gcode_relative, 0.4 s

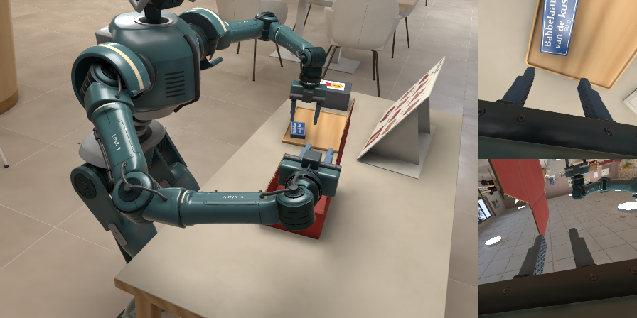R 542 -162 269, -10 99 0, -99 -10 -2, 35. L 374 336 89, 0 -1 -100, 97 25 0, 64. Base. Camera 709 -992 746, -33 79 -52, 90 42 7

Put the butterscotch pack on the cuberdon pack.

T2 G91 G1 X-24.9 Y48.4 Z-14.1 A0.2 B0.3 C4.5 S64.1
